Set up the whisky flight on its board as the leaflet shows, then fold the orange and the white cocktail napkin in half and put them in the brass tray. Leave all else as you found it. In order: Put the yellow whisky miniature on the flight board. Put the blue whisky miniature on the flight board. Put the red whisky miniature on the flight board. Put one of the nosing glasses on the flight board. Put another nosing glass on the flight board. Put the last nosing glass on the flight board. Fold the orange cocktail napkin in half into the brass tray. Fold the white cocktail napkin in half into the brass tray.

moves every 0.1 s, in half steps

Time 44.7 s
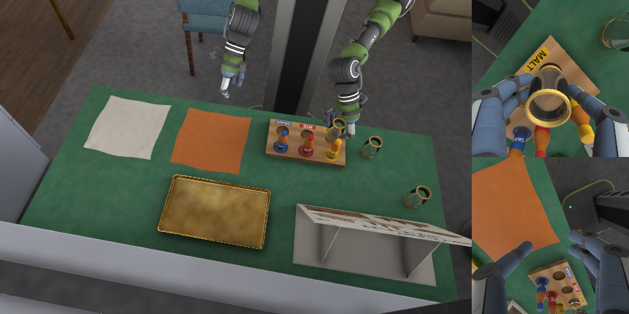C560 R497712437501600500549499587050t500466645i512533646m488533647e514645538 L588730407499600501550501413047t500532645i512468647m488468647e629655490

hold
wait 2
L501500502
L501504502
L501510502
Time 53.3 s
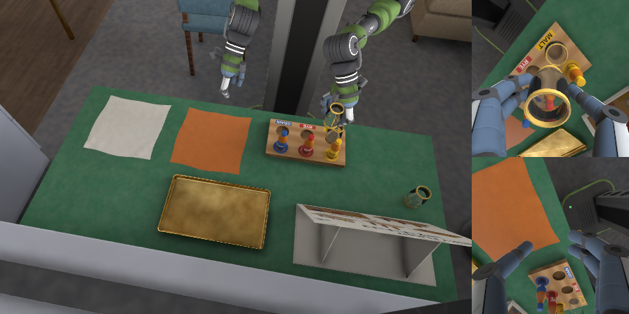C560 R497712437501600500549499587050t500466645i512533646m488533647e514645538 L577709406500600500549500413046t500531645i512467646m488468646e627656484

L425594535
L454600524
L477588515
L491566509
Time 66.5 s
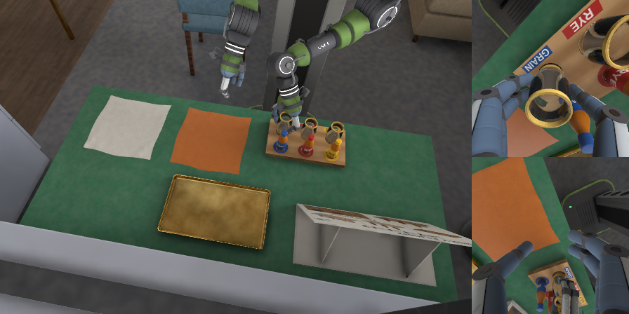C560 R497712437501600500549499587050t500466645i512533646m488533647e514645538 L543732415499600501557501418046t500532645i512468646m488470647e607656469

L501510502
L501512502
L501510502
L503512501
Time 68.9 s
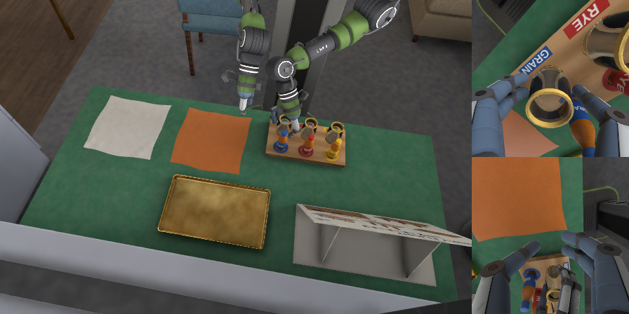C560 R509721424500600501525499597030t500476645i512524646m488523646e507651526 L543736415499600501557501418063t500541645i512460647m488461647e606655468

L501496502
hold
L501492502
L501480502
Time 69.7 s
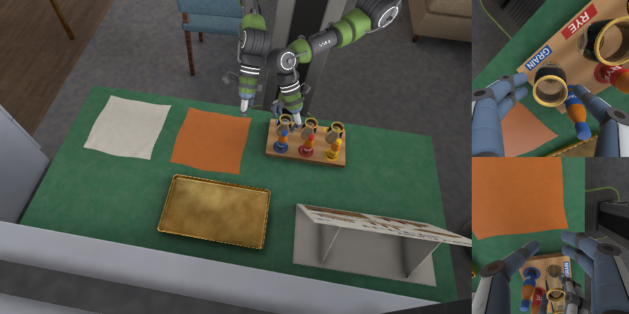C560 R509721423500600501524499597031t500476645i512524646m488524647e507651525 L543727415499600501557501418064t500541645i512460647m488460647e608656469

L507446501501506502500
L512452500501512502500
L516454500501518502500
L522456499501524502500
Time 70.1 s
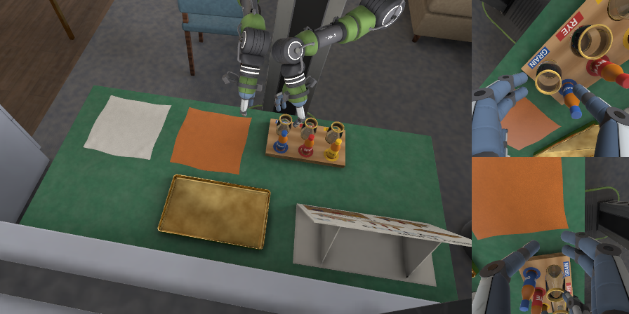C560 R509721424500600501524499597031t500476645i512524646m488524647e507651525 L545718415498600502550502414064t500541645i512460647m488460647e612656471

L525456500500530500500
L528460501500536500500
L531462501499540498500
L531466501497542499500
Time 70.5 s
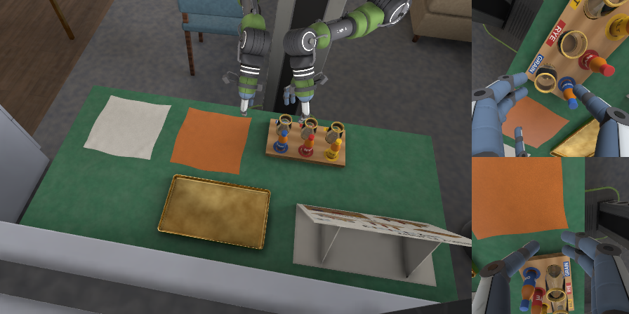C560 R509721424500600501524499597031t500476645i512524646m488524647e507651525 L550711414499600502530502405064t500541645i512460647m488460647e618656475

L531468503497542499500
L531470503497544499500
L531472501499544498500
R501500502 L529476502500540500500
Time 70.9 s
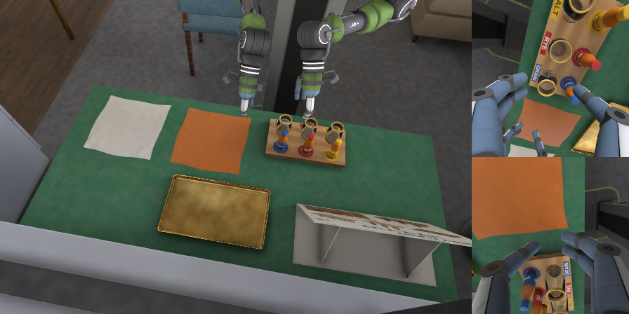C560 R509721424500600501524499597031t500476645i512524646m488524647e507651525 L555706414500600501504501400064t500541645i512460647m488460647e625656479

L526478501500536500500
L522482502498528501500
L514488501498520501500
L507494501
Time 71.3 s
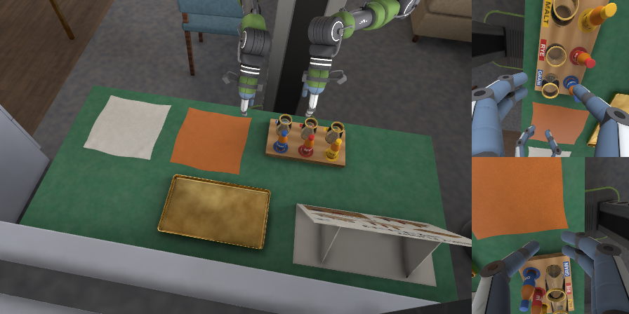C560 R509721424500600501524499597031t500476645i512524646m488524647e507651525 L559704414500600501488501401064t500541645i512460647m488460647e629655483

L504498503500504500500
hold
hold
hold
B500499500
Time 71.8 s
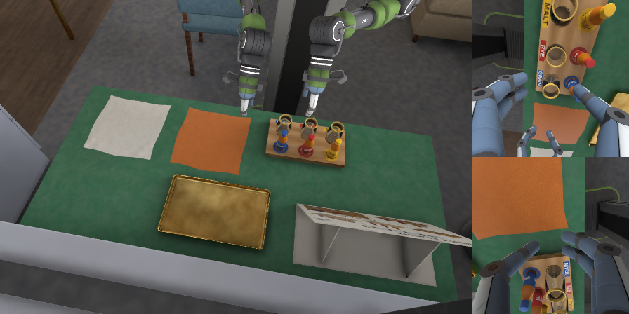C560 R509721424500600501524499597031t500476645i512524646m488524647e507651525 L559703415500600501487501401064t500541645i512460647m488460647e630655483

B503493500
L500498500 B507482500
B512469499
B516457499
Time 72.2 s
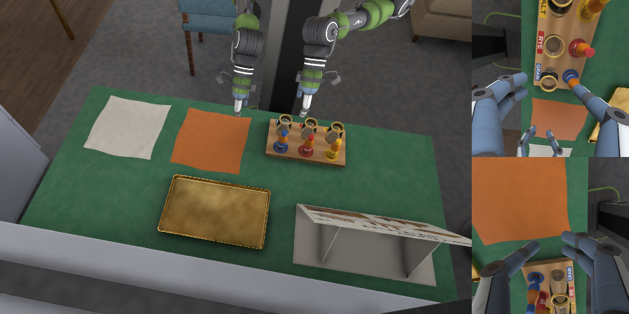C560 R504720423499600501524499597031t500476645i512524646m488524647e500651524 L554703413499600501487501401064t500541645i512460647m488460647e623655482

R487504498501500497500 B519448498
B521442498
B522440498
B522442499
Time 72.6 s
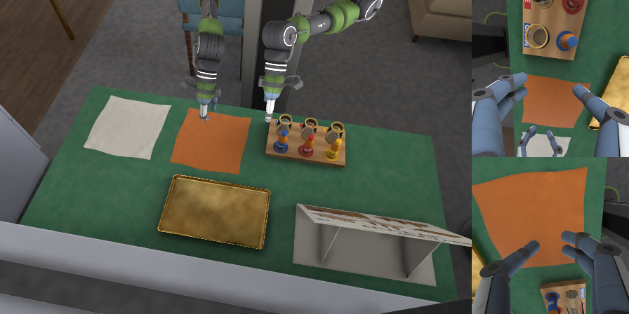C560 R473721417501600501525499597031t500476645i512524646m488524647e476651520 L523703408500600501486501401064t500541645i512460647m488460647e598655477

B519448499
B516456499
B513466499
B509477499
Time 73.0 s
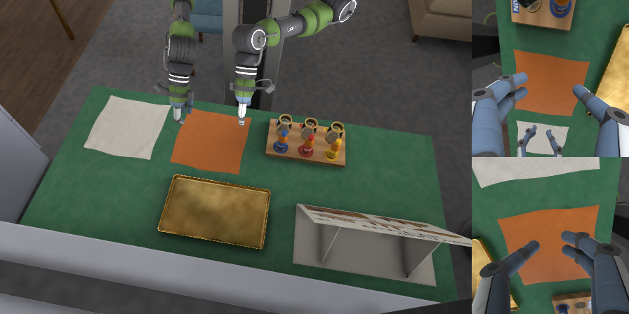C560 R456721414501600501525499597031t500476645i512524646m488524647e455651516 L506703405501600501486501401064t500541645i512460647m488460647e578655474

hold
hold
hold
hold
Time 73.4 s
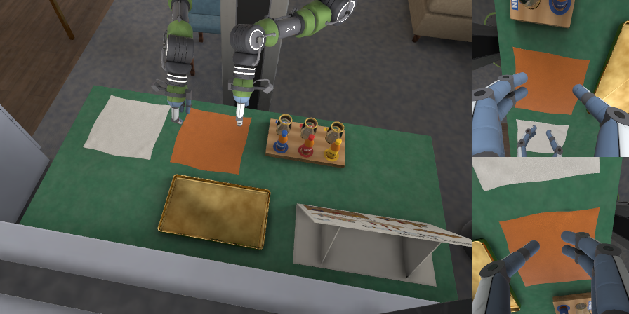C560 R454721414500600501525499597031t500476645i512524646m488524647e453651516 L504703405500600501486501401064t500541645i512460647m488460647e576655473

hold
hold
hold
hold
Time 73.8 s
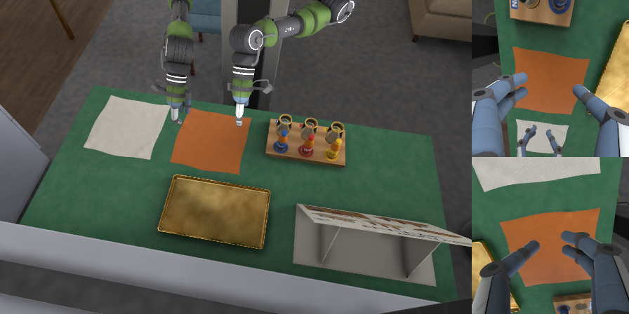C560 R454721414501600501525499597031t500476645i512524646m488524647e453651516 L503703404500600501486501401064t500541645i512460647m488460647e575655473

hold
hold
R504508503 L503524501t500496500i500504500m500504500
R501522502 L502552499t500488500i500512500m500512500
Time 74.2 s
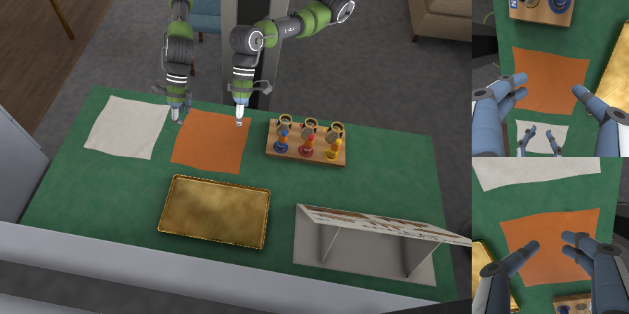C560 R454722414500600501525499597031t500476645i512524646m488524647e453651516 L504705404500600501486501401061t500540645i512461647m488461647e575655473

R500542500 L499582498500502500500t500488500i500512500
R499558498 L499598498t500488500i500512500m500512500
R499570498500502500500 L501610497t500498500i500502500m500502500
R500574500 L501616497500502500500t500493499i500506499m500506499
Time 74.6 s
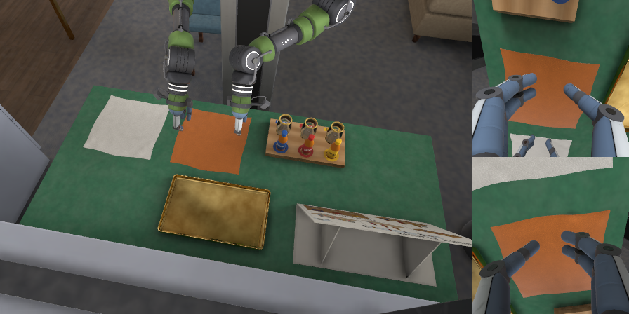C560 R454730414500600502525498597031t500476645i512523646m488524647e453652513 L503720404500600501485501401038t500528645i512472647m488472647e575655473

R501570502 L501614497t500499500i500501500m500502500
R501564502 L501606497t500493499i500506499m500507499
R502552499 L502590499t500499500i500502500m500502500
R500540500 L501574502t500495499i500504499m500504499
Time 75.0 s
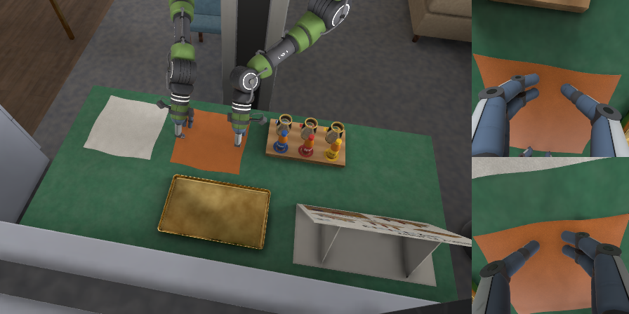C560 R454743414500600502526498597031t500476645i512523646m488524647e453653510 L504741403501600501484501401030t500524645i512476646m488477646e571656470

R501528502 L501552502t500501500i500500501m500500501
R501522502 L501534502t500501501
hold
hold
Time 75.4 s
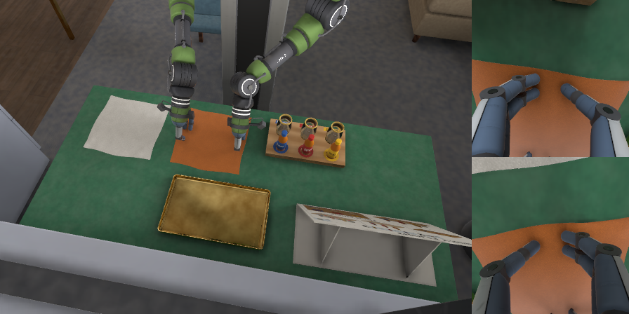C560 R454746414500600501526499597030t500476645i512524646m488524646e454653508 L504746403500600501484501401030t500524645i512477646m488477647e569656468

Lm500499500
Rt500499501
Ri500500501 Lt500501500
Rt500503501i500497501m500496501 Lt500497500i500504500m500504500
Rt500504500i500496500m500495500 Lt500496500
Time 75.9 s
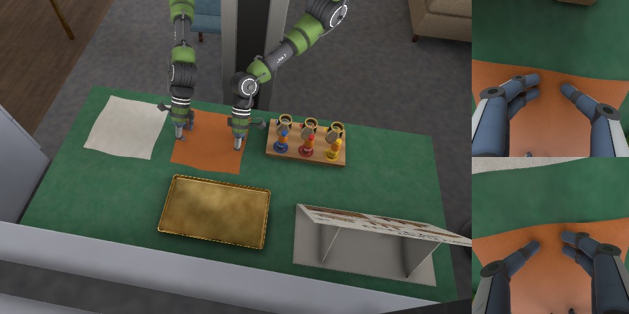C560 R454746414500600501526499597030t500476645i512523646m488524646e454653508 L504746403500600501484501401030t500524645i512477646m488477646e569656468

Rt500505500i500495500
Rt500506500i500494500m500494500 Lt500496500i500505500m500505500
Rm500494500 Lt500496500
Rt500505500i500495500 Lt500496500i500505500m500505500
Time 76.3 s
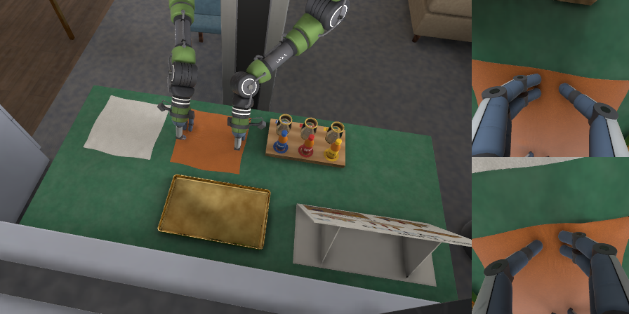C560 R454746414500600501526499597023t500480646i512520647m488520647e453653508 L503746403500600501484501401025t500521645i512479646m488480647e569656468

Rt500506500i500494500m500494500 Lt500496500i500505500m500505500
Rt500506500i500494500m500494500 Lt500496500i500505500m500505500
Rt500506500i500494500m500494500 Lt500495500i500505500m500505500
Rt500506500i500494500m500496500 L502508499i500505500m500502500
